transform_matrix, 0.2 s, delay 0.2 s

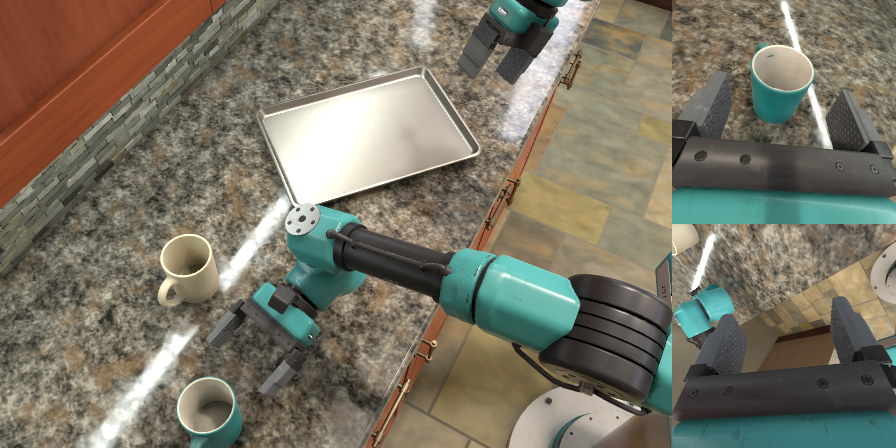R 581 -229 288, 35 33 -88, -69 -55 -48, 82. L 843 235 117, 49 84 -24, 86 -50 0, 94. Camera 654 508 914, 12 -55 -83, -98 -22 0
right matrix: 0.637 -0.688 0.347 0.581 -0.770 -0.548 0.326 -0.229 -0.034 -0.475 -0.879 0.288; gripper: 0.082
left matrix: 0.120 0.865 0.487 0.843 0.211 -0.502 0.839 0.235 0.970 0.002 -0.243 0.117; gripper: 0.094

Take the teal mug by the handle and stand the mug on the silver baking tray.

right matrix: 0.637 -0.689 0.347 0.581 -0.770 -0.548 0.326 -0.229 -0.034 -0.475 -0.879 0.288
left matrix: 0.122 0.861 0.494 0.860 0.218 -0.509 0.833 0.263 0.968 0.006 -0.250 0.060
